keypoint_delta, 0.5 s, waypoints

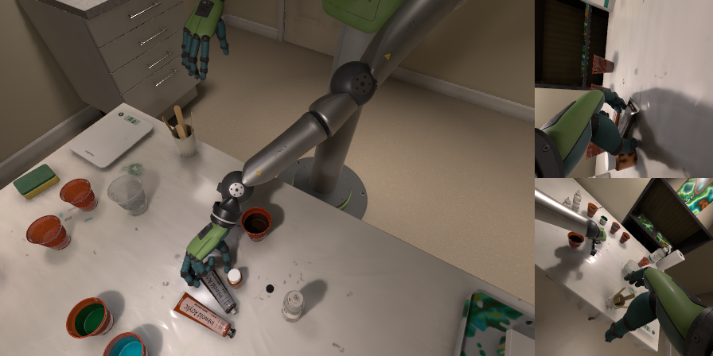R -134 413 664, 0 100 0, -44 0 -90, 96, tips 15 -12 123, 21 106 124, 4 106 125, -13 107 122, -28 104 102. L -130 683 219, 18 81 -56, 92 6 38, 59, tips 15 -10 124, 23 -83 125, 6 -84 125, -10 -40 66, -21 -39 60. Camera 699, 0 81 59, 100 0 0

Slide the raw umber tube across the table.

R500500500 L501500501486499493514502505t500492500i501508500m500510500r500500500l500500500
